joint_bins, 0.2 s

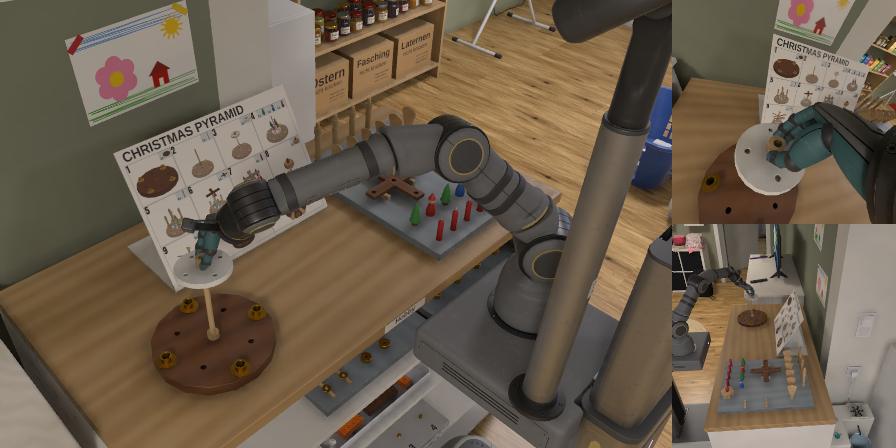R joints -42 37 26 69 123 -68 -58, 443 434 216, 19 36 -92, 83 -55 -5, 17, tips 13 24 104, 20 53 106, 5 53 105. Torso joints 584. Base. Camera -308 861 971, 56 -54 -63, -69 -72 1

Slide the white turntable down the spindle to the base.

126 130 127 125 126 125 127 5 128 128 128 128 128 128 128 128 128 128 128 128 128
